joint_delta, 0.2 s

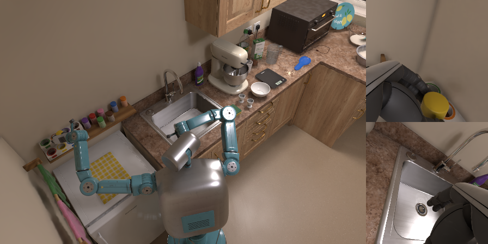R joints 137 14 -82 117 -90 98 -78, 410 3 1073, 0 0 -100, 100 0 0, 96, tips 15 -12 123, 21 106 124, 4 106 125. L joints -4 96 54 89 40 -89 117, 482 710 1206, 78 30 -55, 36 -93 0, 35, tips 15 -17 125, 21 -67 126, 4 -67 126. Torso joints 192. Base. Camera -638 98 2399, 65 -8 -75, -19 -98 -6

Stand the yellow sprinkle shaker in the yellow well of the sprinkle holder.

L504467493488471525488485t501485498i500510498m500505498 B500500500
